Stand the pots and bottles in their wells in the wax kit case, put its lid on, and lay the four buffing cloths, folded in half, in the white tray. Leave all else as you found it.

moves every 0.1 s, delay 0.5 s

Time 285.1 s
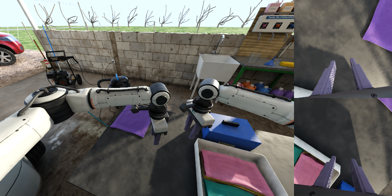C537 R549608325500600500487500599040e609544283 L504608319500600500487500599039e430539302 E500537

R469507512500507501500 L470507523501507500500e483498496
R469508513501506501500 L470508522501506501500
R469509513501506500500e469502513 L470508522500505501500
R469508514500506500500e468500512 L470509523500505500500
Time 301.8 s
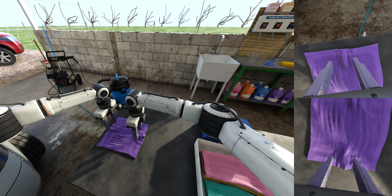C537 R484629337500600500529500596054e548554299 L441630350500600499529501596054e399549290 E500537

hold
R500501500 L500501500
R500505499499500500500 L500506500
R500508499 L501512500501500499500
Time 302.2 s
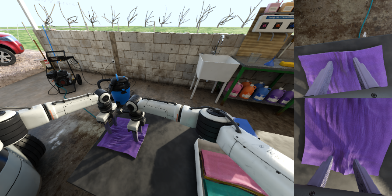C537 R484634337500600500529500596054e547556299 L441634350500600499528501596054e399550290 E500537

R500506500 L501512500
R500503501 L500509500
L500507500
R500502500 L500506500
L500505500
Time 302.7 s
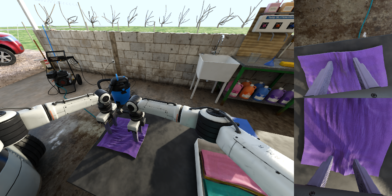C537 R484636337500600499529500596054e547557299 L441636350500600500529500596054e399552290 E500537

R500502501 L500504500
R500502501
R499502501 L500503500
R500502501
